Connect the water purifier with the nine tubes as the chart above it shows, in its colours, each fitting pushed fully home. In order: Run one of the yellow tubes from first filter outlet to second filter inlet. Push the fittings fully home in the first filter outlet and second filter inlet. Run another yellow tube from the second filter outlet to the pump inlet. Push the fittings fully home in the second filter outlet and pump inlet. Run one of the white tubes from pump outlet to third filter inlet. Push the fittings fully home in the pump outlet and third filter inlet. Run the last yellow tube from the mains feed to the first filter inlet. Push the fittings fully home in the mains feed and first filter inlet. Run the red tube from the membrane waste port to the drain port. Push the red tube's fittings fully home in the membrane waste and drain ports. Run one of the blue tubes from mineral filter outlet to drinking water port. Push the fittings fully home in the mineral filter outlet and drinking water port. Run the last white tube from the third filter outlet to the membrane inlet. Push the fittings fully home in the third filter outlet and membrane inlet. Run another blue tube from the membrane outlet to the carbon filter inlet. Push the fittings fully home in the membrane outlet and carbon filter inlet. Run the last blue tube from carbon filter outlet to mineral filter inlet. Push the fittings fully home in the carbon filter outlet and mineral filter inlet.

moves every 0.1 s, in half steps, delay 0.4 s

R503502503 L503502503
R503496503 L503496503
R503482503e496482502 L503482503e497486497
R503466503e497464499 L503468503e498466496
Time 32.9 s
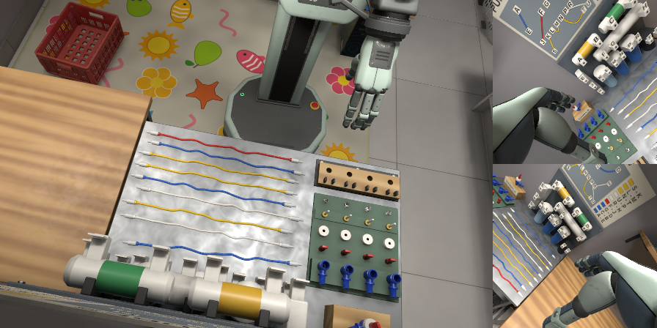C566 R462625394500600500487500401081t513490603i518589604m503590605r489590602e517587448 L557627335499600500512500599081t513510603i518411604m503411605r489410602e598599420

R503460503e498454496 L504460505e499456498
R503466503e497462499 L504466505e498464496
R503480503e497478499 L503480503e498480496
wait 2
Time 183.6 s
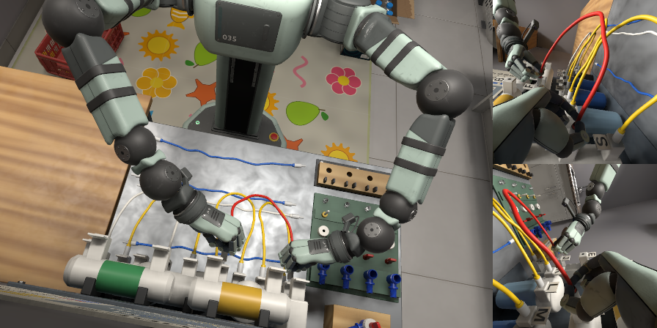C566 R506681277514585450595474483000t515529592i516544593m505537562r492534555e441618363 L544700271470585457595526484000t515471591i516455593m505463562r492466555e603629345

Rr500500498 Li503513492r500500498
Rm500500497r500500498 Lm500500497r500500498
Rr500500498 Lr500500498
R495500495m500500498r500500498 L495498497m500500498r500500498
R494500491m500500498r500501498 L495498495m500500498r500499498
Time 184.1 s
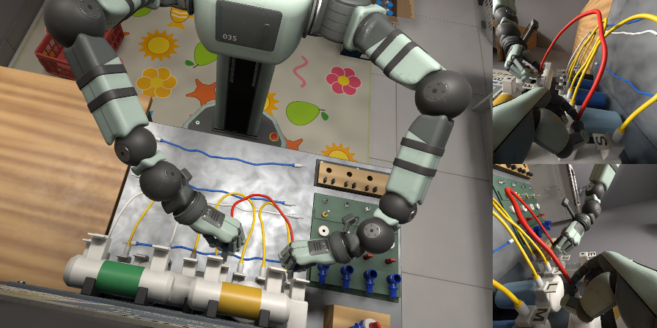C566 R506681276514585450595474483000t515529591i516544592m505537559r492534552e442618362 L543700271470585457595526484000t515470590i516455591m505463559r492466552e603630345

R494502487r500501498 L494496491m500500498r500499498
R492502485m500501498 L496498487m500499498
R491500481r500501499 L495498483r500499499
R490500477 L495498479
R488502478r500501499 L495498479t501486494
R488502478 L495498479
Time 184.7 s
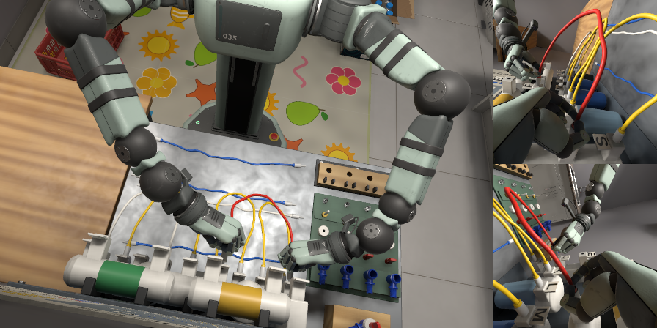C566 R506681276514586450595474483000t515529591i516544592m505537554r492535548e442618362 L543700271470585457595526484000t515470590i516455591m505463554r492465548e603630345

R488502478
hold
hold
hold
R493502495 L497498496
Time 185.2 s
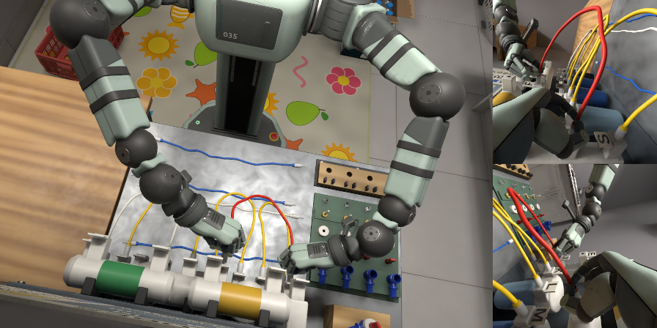C566 R506681276515586451595474484000t515529590i516544591m505538553r492536547e443620361 L543700269470585458595526484000t515470589i516456591m505462553r492464547e601632344

R495502505 L499498506
R496502513 L498498514
R499500520 L499498520
R499500520 L499498520500500500500
hold
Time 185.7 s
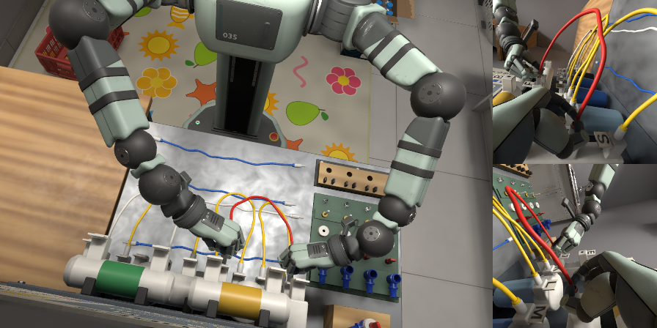C566 R506681275514585450595474483000t515529590i516544591m505538553r492536547e443620361 L543700269470585457595526484000t515470589i516456591m505462553r492464547e602631344

Lt502486492
hold
hold
hold
Rt501511494i502492493m500500502r500499502 Lt501491495i502508494m500500502r500500501
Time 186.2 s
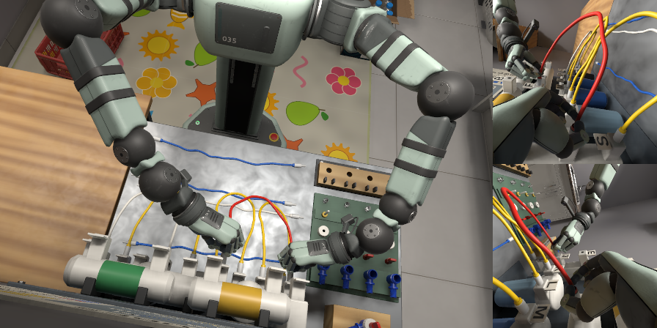C566 R506681276514585450595474483000t515530591i516544592m505538553r492536547e441617363 L543700270470585457595526484000t515470590i516455592m505462553r492464547e604628346

Rt500501498i500503498m500500505r500499504 Lt500499498i500497498m500501505r500501504
Rt500494500i499510499m500499508r500500506 Lt500506500i499490500m500502507r500500506
Rt500492500i499511499m500499504r500500506 Lt500507501i499489500m500501507r500502507
R500498510t500492500m500500502r500499504 Lt501507501r500501504
Rt500497500i499503501m500500503r500499503 Lt500503500i499497500m500500503r500501502
Lr500500501
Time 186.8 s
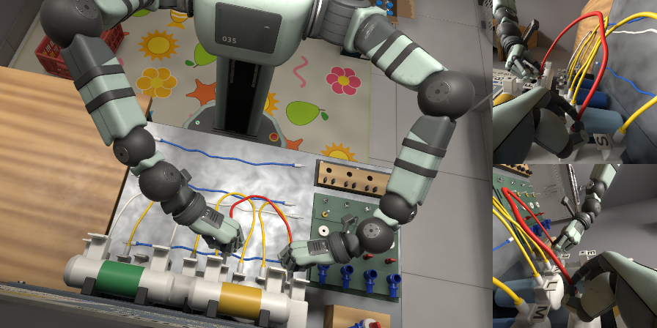C566 R506681276514585450595474482000t514530591i516546592m505537555r492535549e441617363 L543700271470585457595526484000t514470590i516454592m505462555r492465549e604628346

R498502502t500501500 L501500504m500500501
R498490512e504524487 L504488512500498498500
R496476525500504500500 L508476523500496498500
R490464548500510502500 L510464539500486498500
R487460569502518502500 L515460552499476496500e518466525
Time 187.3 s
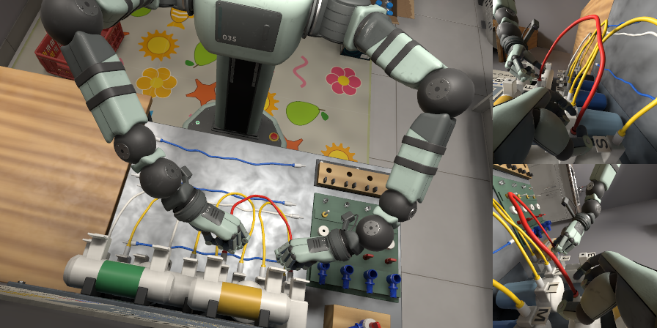C566 R506681277514585450595474483011t514522591i514556592m505537562r492534555e441617363 L543700272470585457595526484011t514477590i514444592m505464562r492466555e604628346

R481466584503528504500 L514466561501470494500e519464531
R478478591503534506500 L510478563501466492500
R476490589503536508500 L508488562501464492500
R471500586505538507500 L506492562501462492500
R465510583505538507500 L506496562501462492500
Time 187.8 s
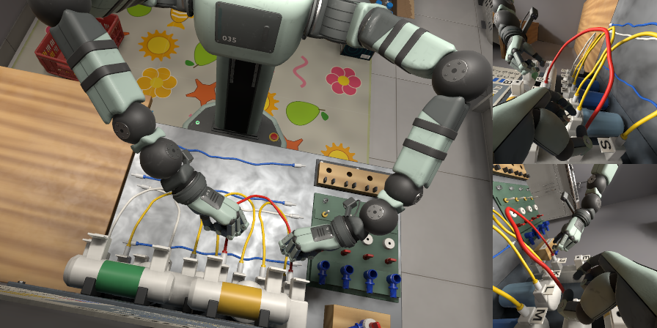C566 R504675285510586450594475476011t514523590i514556592m505537562r492534555e436609370 L545694278475586455597525493011t514477590i514444592m505464562r492466556e609620353

R458520578503538506500 L506498562501464492500
R450532569503538506500e517488503 L506502560503464493500
R443542562505540507500e525494490 L506508560503462493500
R442550552505538507500e533498478 L505518556501462492500
R441554546503540508500e544502471 L507528554501462492500
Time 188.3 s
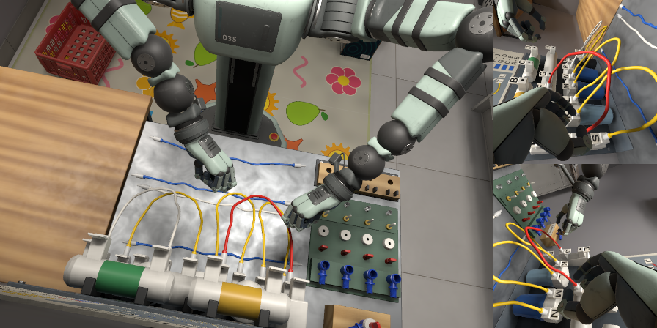C566 R497672308489587452582481446011t514523590i514556592m505537562r492534555e435595384 L548691293496587451595519526011t514477590i514444592m505464562r492466556e615609365

R439558538503540506500e550510459 L506536548501464492500
R441560534505538505500 L506542539501464492500
R440562532505538505500 L505548534501462494500
R440564532503540506500 L501552530501462494500
R440568532503540508500 L499556531501462494500
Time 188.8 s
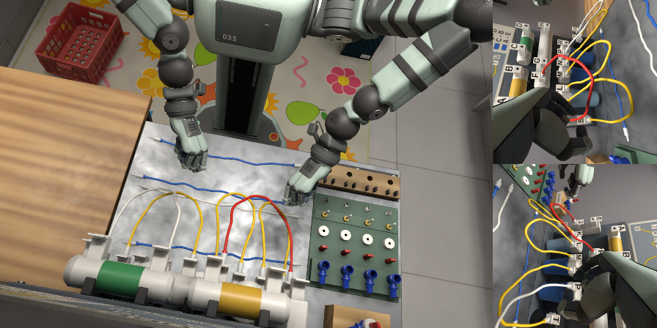C566 R482683323469587462560487421011t514523590i514556592m505537562r492534555e443589387 L550694308518587455582513556011t514477590i514444592m505464562r492466556e606600366

R442568530503540508500 L499556529501462494500
R444568529503540506500 L500558524501462492500e366578473
R448570529503540506500e518578436 L504558522501460492500e425588464
R454574528503538506500 L503558520499460494500e470590454
R460578529503538506500 L503558520499462494500e483586460
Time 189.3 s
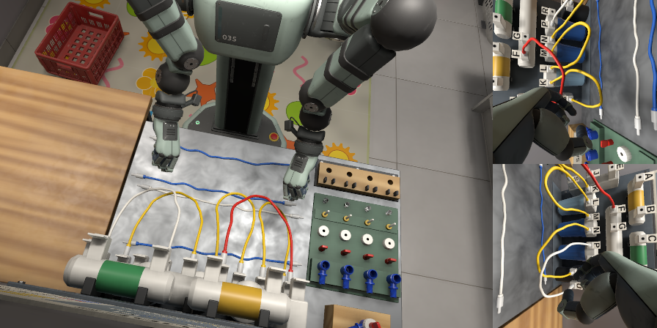C566 R467697330455586476533491406011t514523590i514556592m505537562r492534555e463594376 L552705315535586463562508578011t514477590i514444592m505464562r492466556e563598355

R470584527503536506500e485604446 L505562519499464492500e483580470
R480588528503532506500e478608453 L503562520499466492500
R490574526501522504500e487588468 L501554518499476496500
R499554520500510502500 L500542514500486498500
R505528515 L504524512
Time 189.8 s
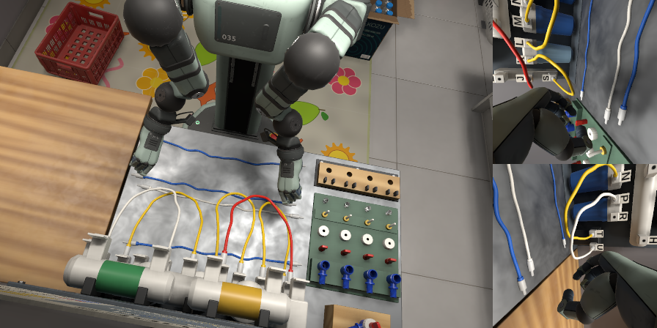C566 R451717337446584499496496400011t514523590i514556592m505537562r492534555e475614361 L553721321551584480530504595011t514477590i514444592m505464562r492466556e538619349

R504510510
hold
hold
hold
hold
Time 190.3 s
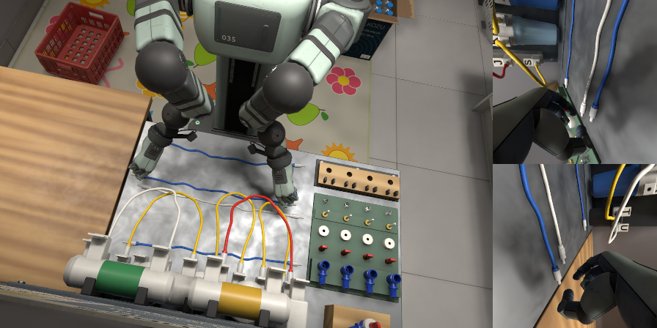C566 R447733341444582509480497402011t514523590i514556592m505537562r492534555e476633354 L554733323557582491512503599011t514477590i514444592m505464562r492466556e532633347

L501502506
R505502507 L501504508
hold
R503502506 L501502506
hold
hold
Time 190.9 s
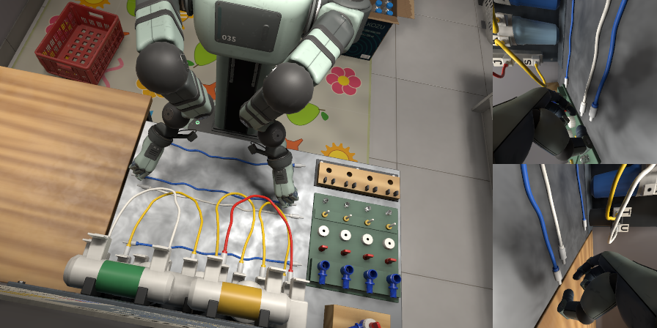C566 R447734341444582509480497402011t514523590i514556592m505537562r492534555e476633354 L554733324557582490512503599011t514477590i514444592m505464562r492466556e532633347

Rt500505504
hold
Rt500504504
Rt500501503
Rt500500503
Rt500499503
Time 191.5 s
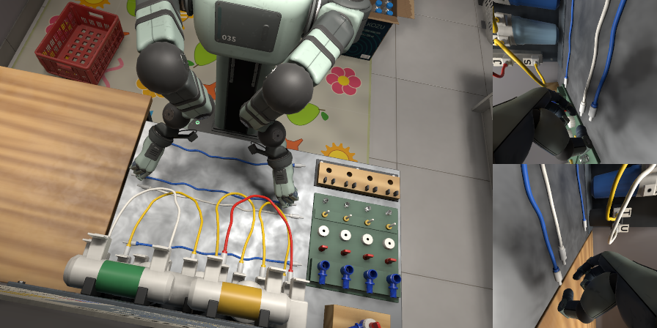C566 R448734341444582509480497402009t514525593i514556592m505537562r492534555e476633354 L554733324557582490512503599011t514477590i514444592m505464562r492466556e532633347

hold
Rt500498502
Rt499498502
Rt499498502
Rt499498502
Rt500498502
R503502504
R506504485495500493500t500499502
R508508464489498482500t500499501
R510510450486496476500t500501500
R508512448486496478500t500500499
R507518466492498485500t500499500
R504522489t500499500
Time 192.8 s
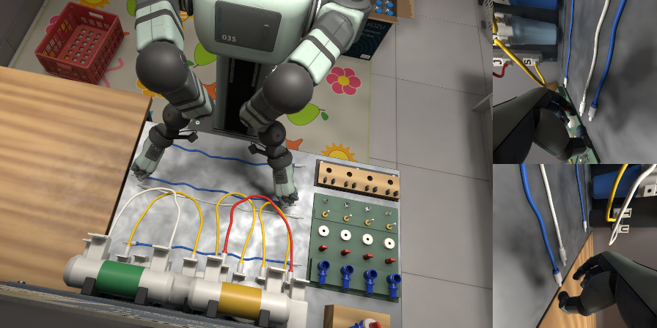C566 R448734341444582509480497402011t514523602i514556592m505537562r492534555e475633354 L554733324557582490512503599011t514477590i514444592m505464562r492466556e532633347

R503518493t500499501
R500508488
R500502490
R499496496t500499501
R501488506
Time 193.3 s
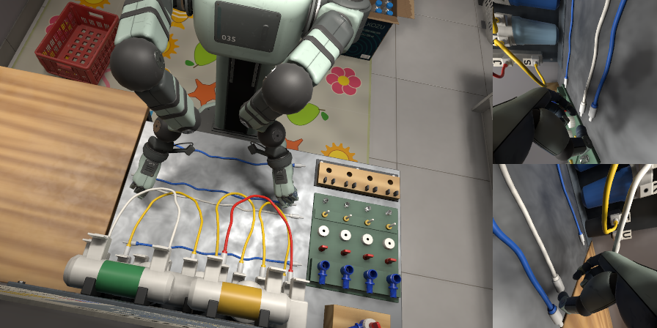C566 R450738328458591500482491402012t513522602i514556592m505537562r492534555e466632353 L554733324557582490512503599011t514477590i514444592m505464562r492466556e532633347

R502482512
R504486512t499499500
Rt499499500
R503500506500500500500
hold
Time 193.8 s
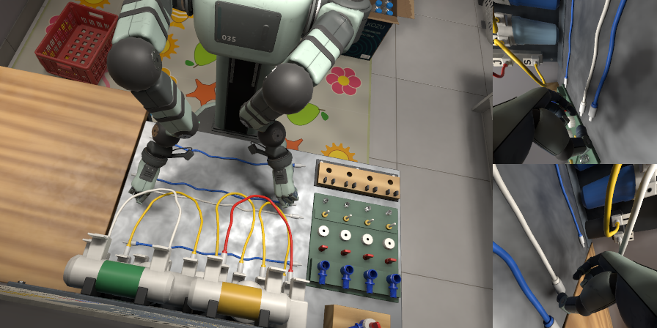C566 R449738325458591499482491402013t513521603i514556592m505537562r492534555e464631354 L554733324557582490512503599011t514477590i514444592m505464562r492466556e532633347

R501502508t500488500
R500502512500500502500t500483495 L501504506
R499504518503502506500t500489489 L501504504
R498506525504502510500t500499488 L500506500
R499506529506502511500t501507491 L500508498
R497506531506500513500t501509496 L500510498
